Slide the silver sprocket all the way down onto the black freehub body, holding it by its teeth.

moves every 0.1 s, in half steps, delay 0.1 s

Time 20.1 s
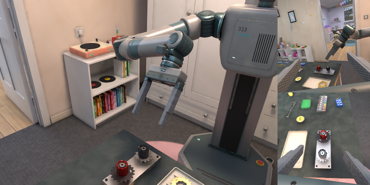C528 R510596399463574444431518570128e481574499 L605556358405507531531502595128e694617383

R522464546486490495500
R512486525
hold
hold
hold
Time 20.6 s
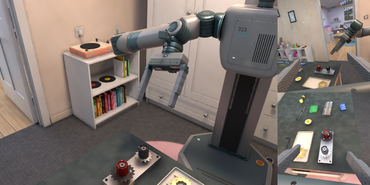C528 R513591405466571438428523565128e479573506 L605556358405507531531502595128e694617383

hold
hold
hold
hold
hold
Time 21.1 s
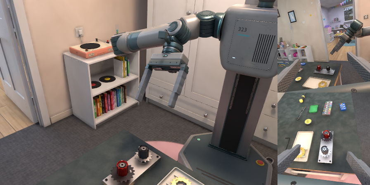C528 R513591405466571438428523566128e479573506 L605556358405507531531502595128e694617383

hold
hold
hold
hold
hold
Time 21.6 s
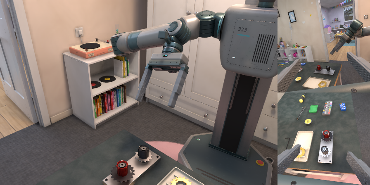C528 R513591405466571438428523566128e479573506 L605556358405507531531502595128e694617383

done
